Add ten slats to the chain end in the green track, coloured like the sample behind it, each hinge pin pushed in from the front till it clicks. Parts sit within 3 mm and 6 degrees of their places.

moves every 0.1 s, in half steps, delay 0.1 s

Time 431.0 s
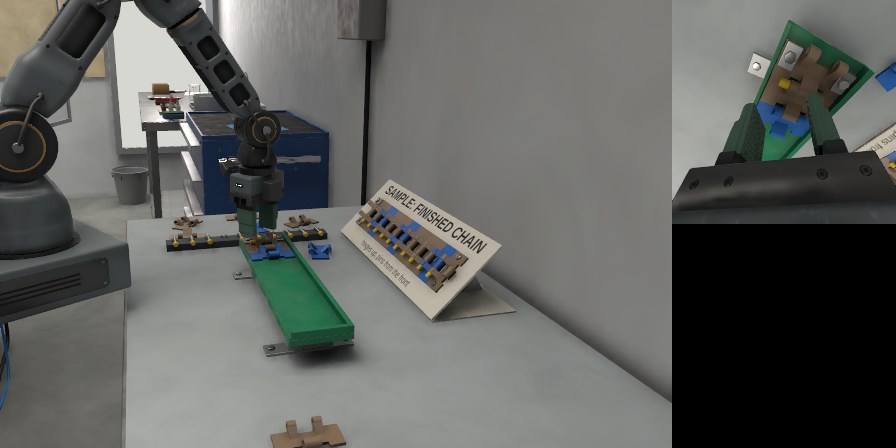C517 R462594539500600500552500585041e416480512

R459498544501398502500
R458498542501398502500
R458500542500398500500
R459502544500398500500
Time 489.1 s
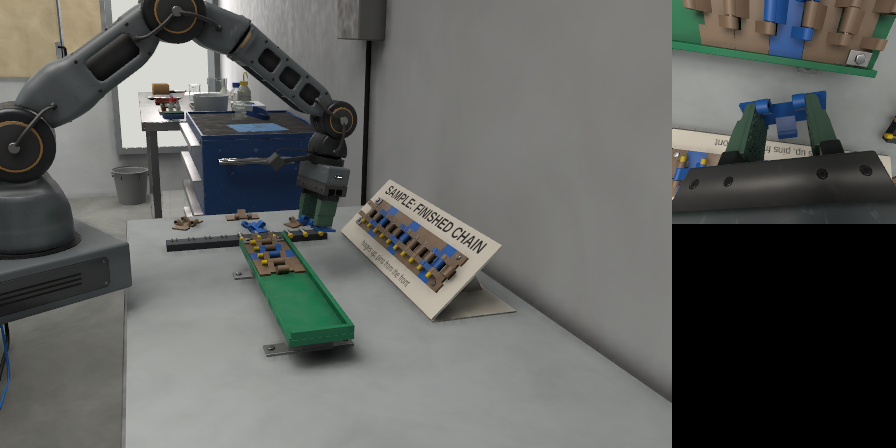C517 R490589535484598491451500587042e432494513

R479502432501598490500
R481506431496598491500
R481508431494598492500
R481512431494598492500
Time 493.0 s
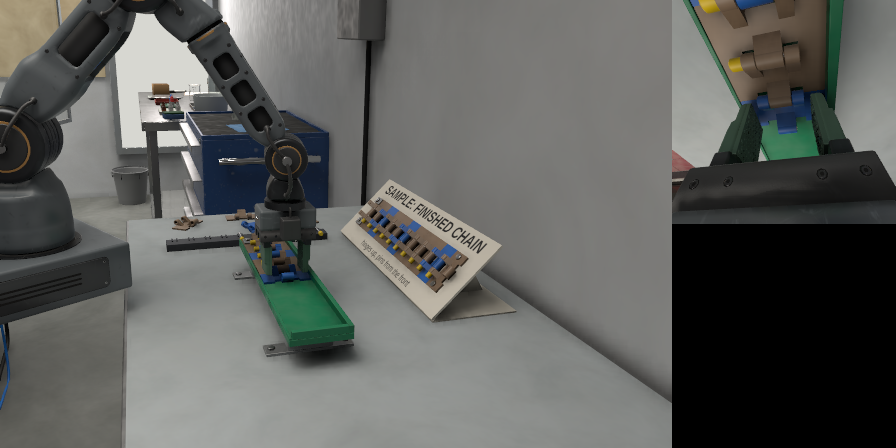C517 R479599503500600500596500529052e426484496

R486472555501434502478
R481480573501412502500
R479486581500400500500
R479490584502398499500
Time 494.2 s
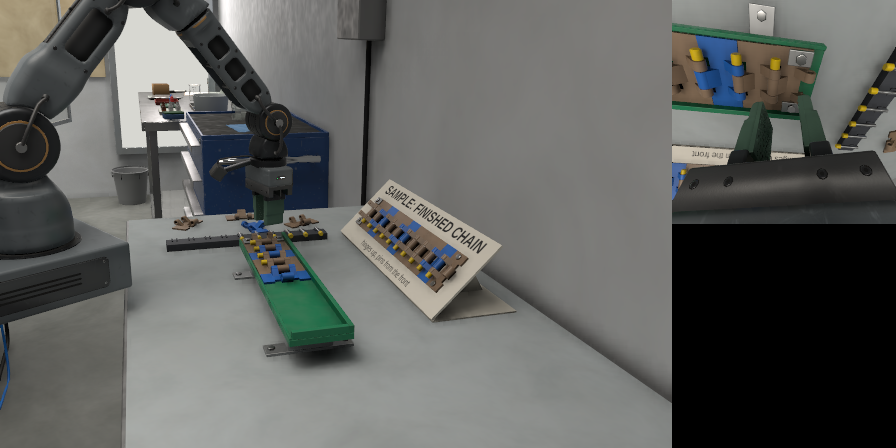C517 R467592548499600500436499577030e417482516

R479520581502398499500
R479526581503400501500
R481534573503410501500
R483544561500424500500
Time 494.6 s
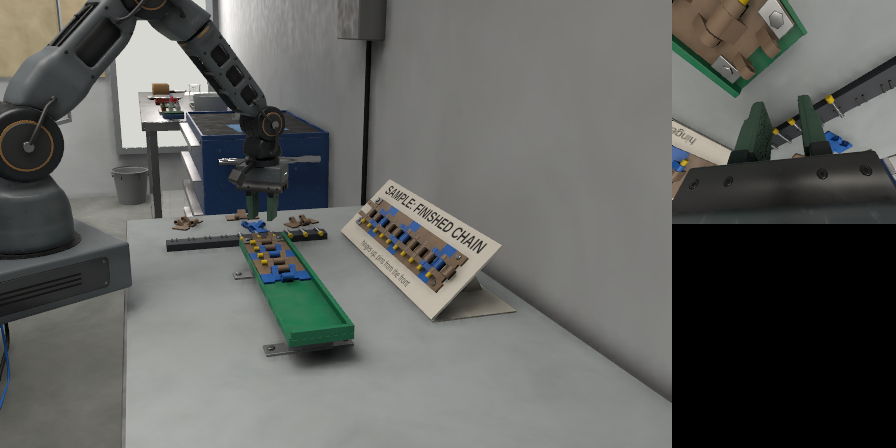C517 R462596566499600500401499513030e417487526

R488546544500446500500
R494540523503470501500
R499526506
R500510500500498500500
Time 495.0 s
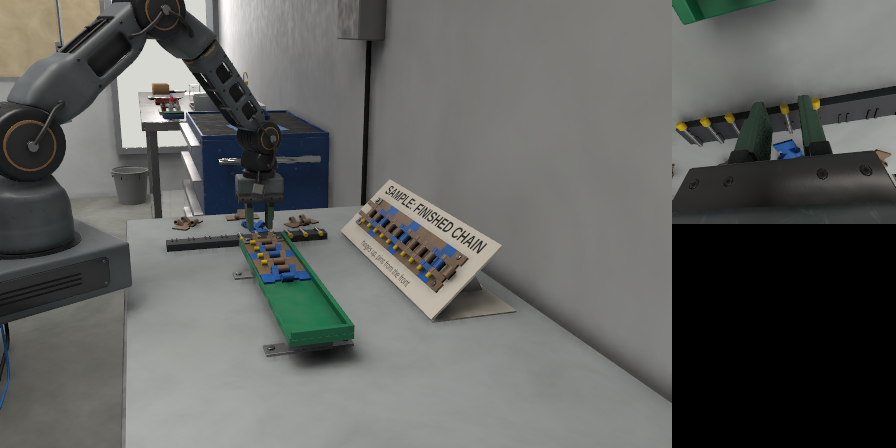C517 R460605576499600500404499471030e419494534

R500502500
hold
hold
R501518502502500499494
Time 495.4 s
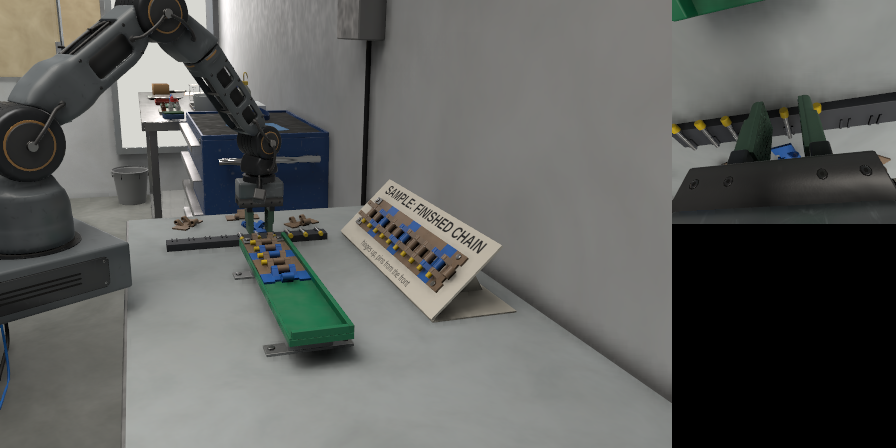C517 R459607576499600500405499470030e419495534

R502534503502500499492
R501532502
R501516502
R500504500500500500475
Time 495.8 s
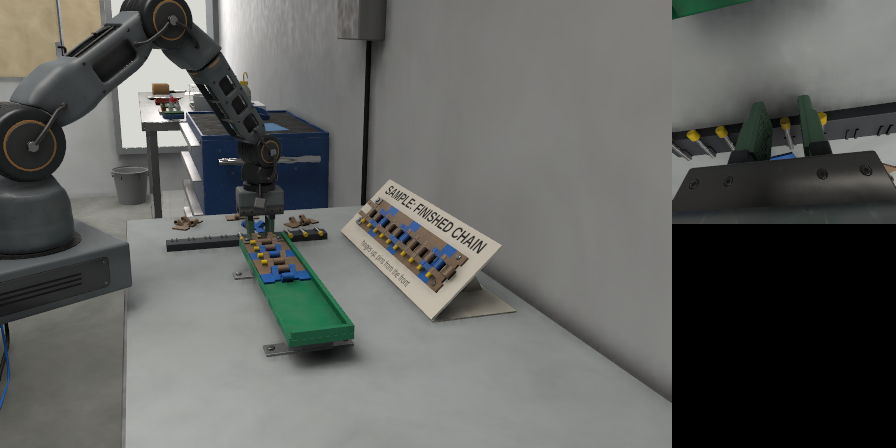C517 R460612576499600500404500470026e421498536

hold
hold
hold
hold
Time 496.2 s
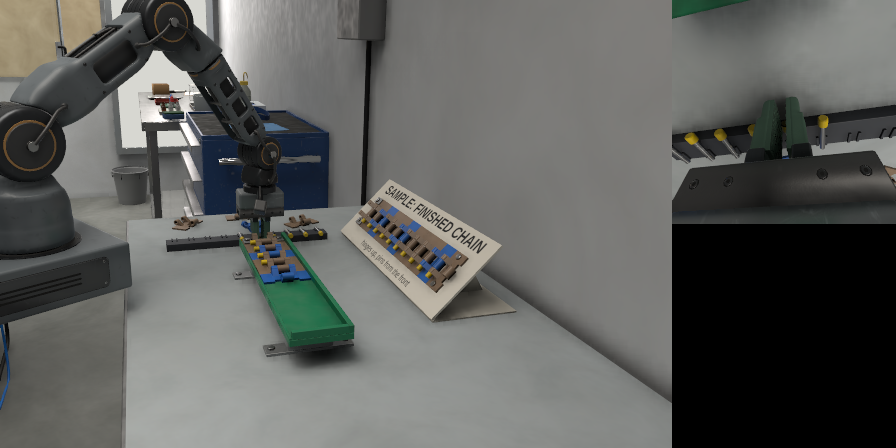C517 R460613576499600500404500470009e421499536

hold
R500490500
R501478497500502500500
R501458490500506500500
R499442477500514500500
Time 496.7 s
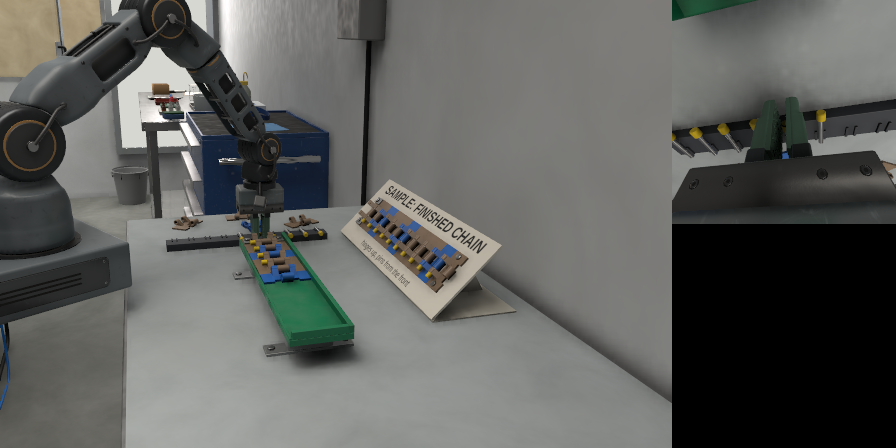C517 R460609576499600500404500471009e421497536

R494436444500532500500
R491438410500552500500
R488452388498564501500
R487470379498570501500
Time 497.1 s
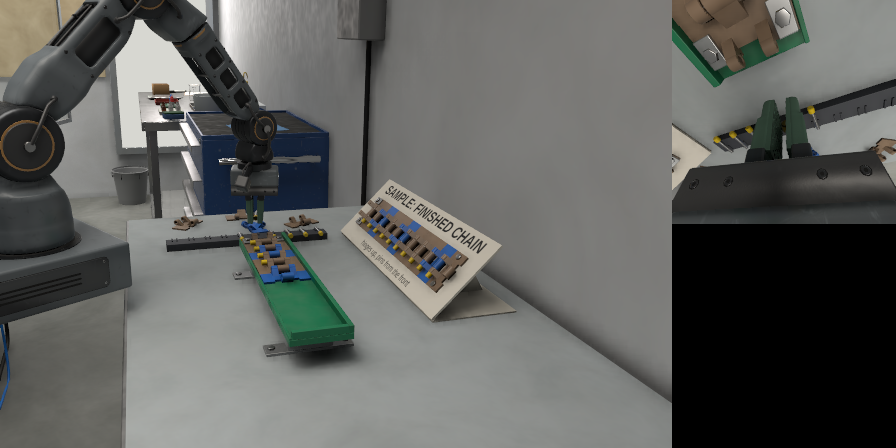C517 R458596562500600501400500499009e416486526

R488486376497574499500
R488494373497574499500
R488502373498574501500
R490508372498576501500
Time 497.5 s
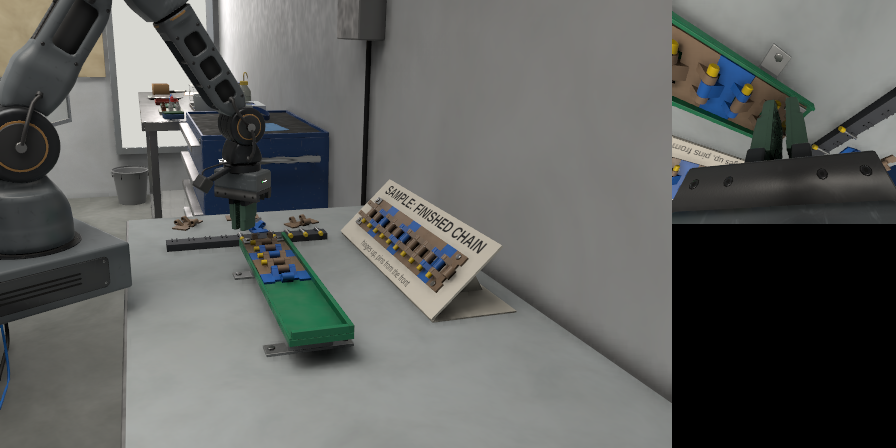C517 R456593536500600500413500550009e411477512

R490516372498574501500
R491520377498572501500
R499526393498564501500
R507528412497554499500
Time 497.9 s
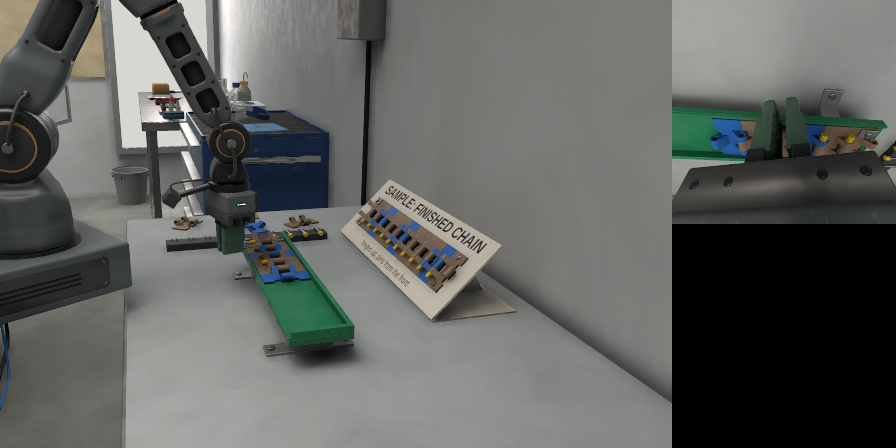C517 R454596510499600501451499587009e411474500

R509528444497534499500
R507522474500518500500
R506514494
R507506500
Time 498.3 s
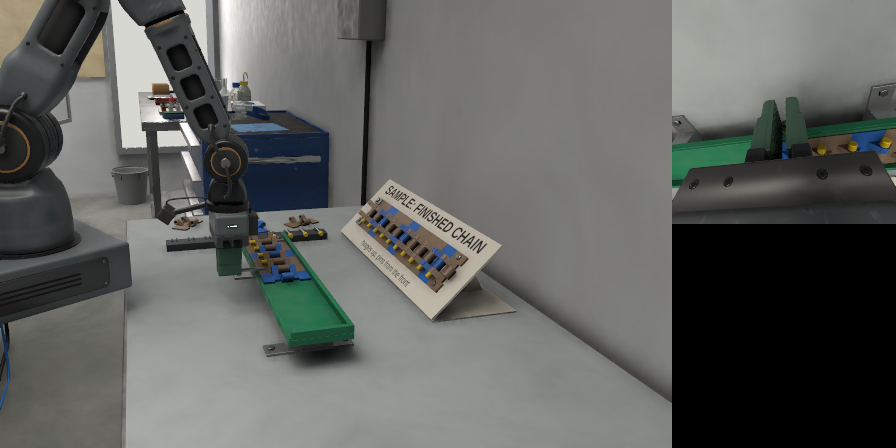C517 R455602500499600500472499596009e416476495

R508502502
R509500503
R509500503
R509500503
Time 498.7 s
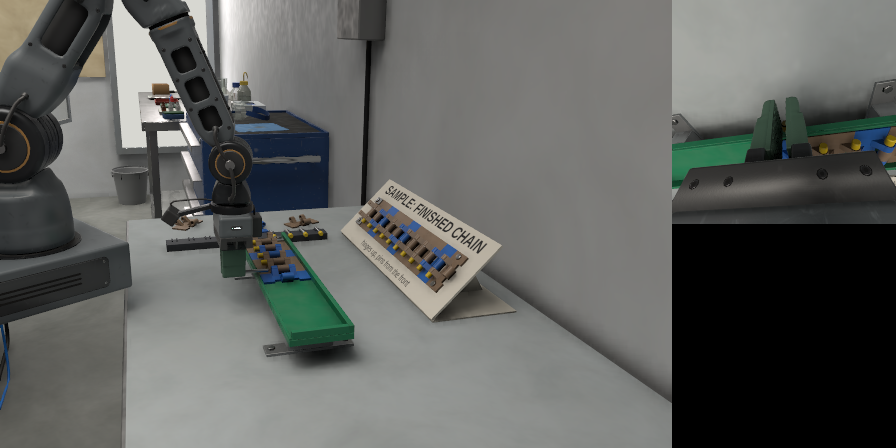C517 R457602500499600500471499596009e418477495

R508500502
R508500502
hold
hold
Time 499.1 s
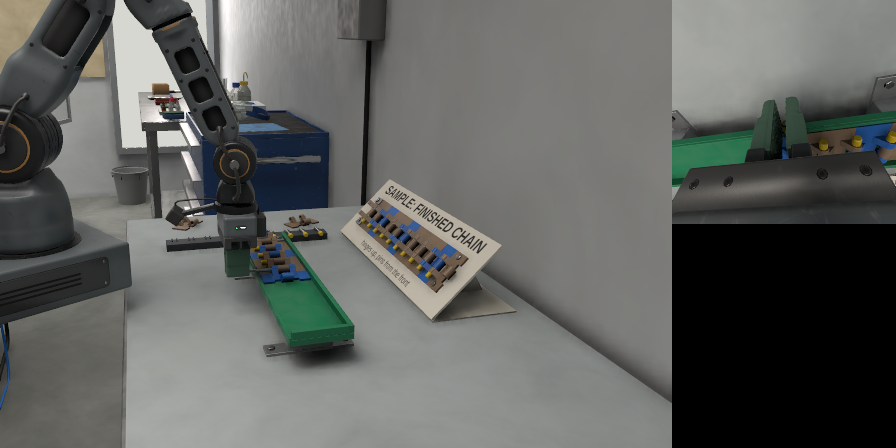C517 R459602501499600500471499596009e418478496

hold
hold
R507500503
R516500506
R523500506
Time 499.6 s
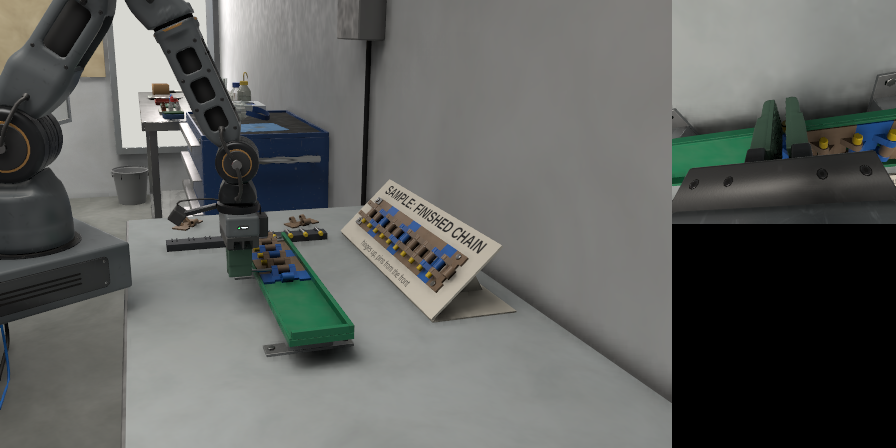C517 R460602501499600500471499596009e419478496

R528500506
R532498508
R533500510499500498500
R533500510
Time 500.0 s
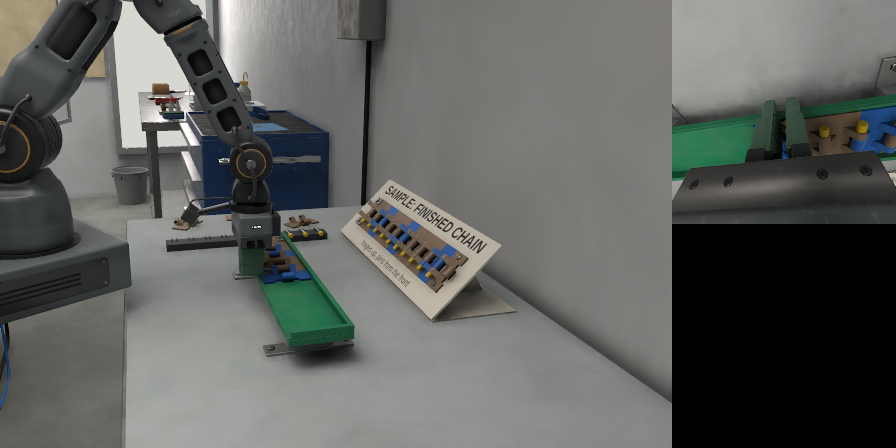C517 R465602503498600500471499596009e421480496

R530500509
R520500506
hold
hold
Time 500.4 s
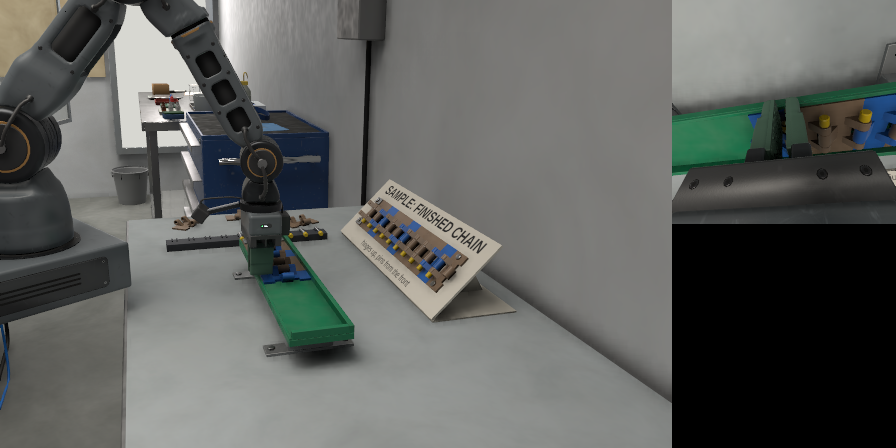C517 R468602504498600500471500596009e423481497

hold
R506500501
R499500498501500497510
R499500498501500497509
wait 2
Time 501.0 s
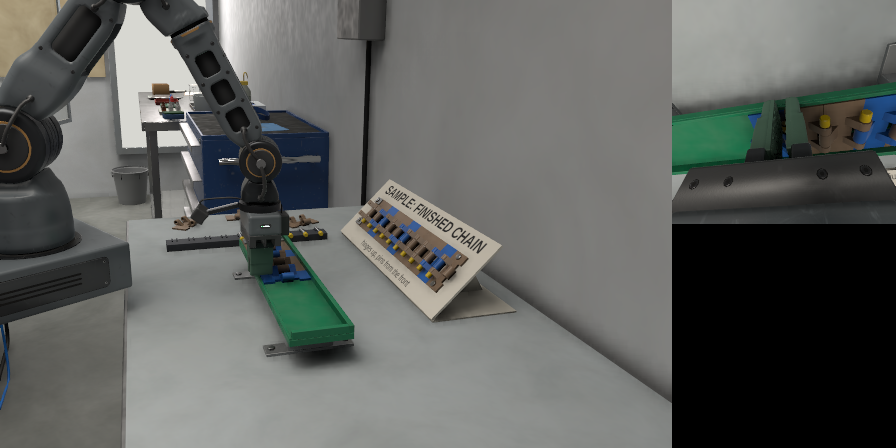C517 R468602503499600500471500596009e423481497

hold
hold
R498498501500500500515
R498488501
R500478500
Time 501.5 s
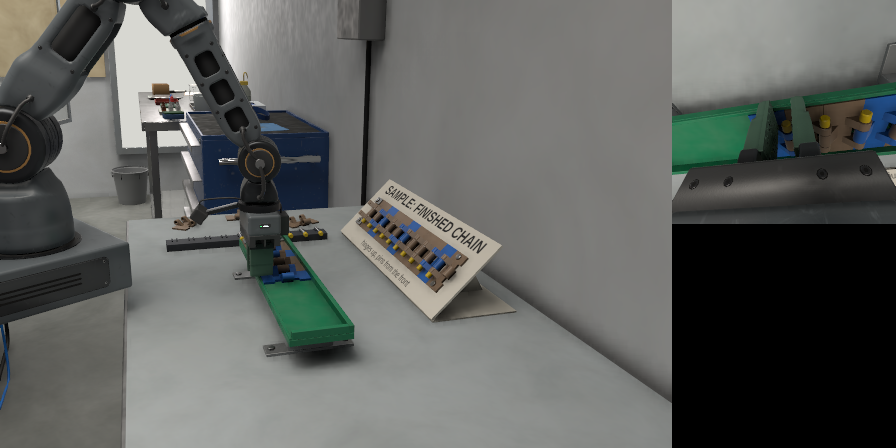C517 R468602503500600500471500596018e423481497

R500482500
hold
hold
hold
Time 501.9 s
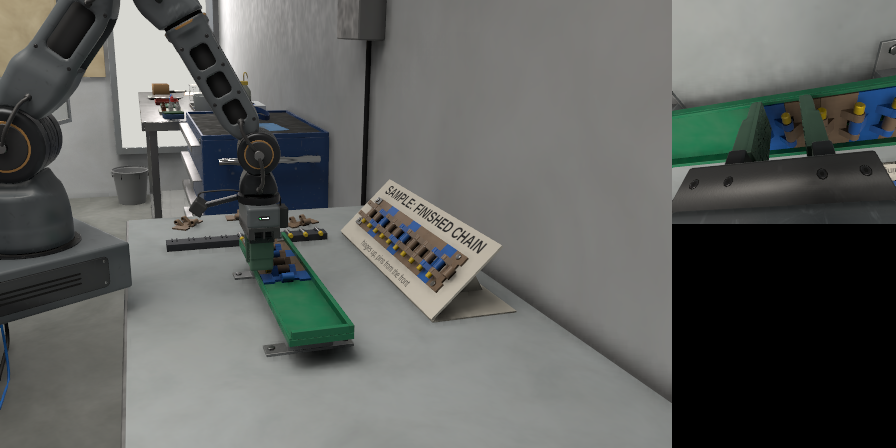C517 R468599503500600500471500596033e420479497

hold
R493490514500502500530
R484482534500506500500
R466482568500510500500
R450490595500514500500
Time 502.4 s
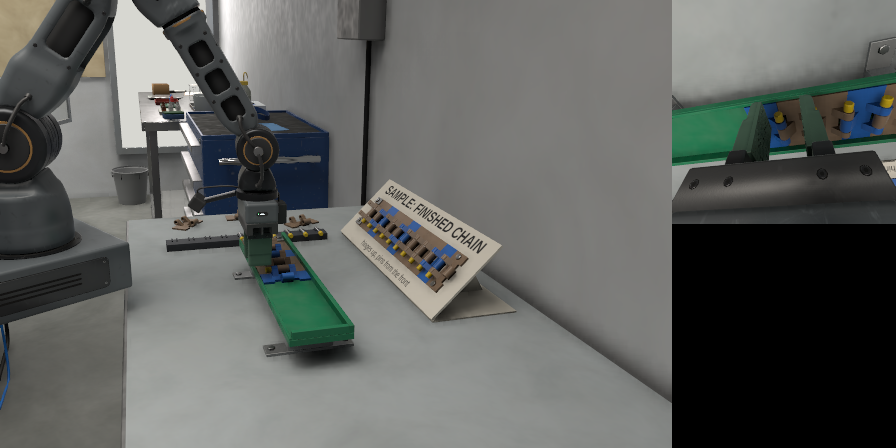C517 R466597507500600500473500596034e418478498

R442496612500518500500
R438500617500518500500
R440502619501518502500
R440504619501518502500
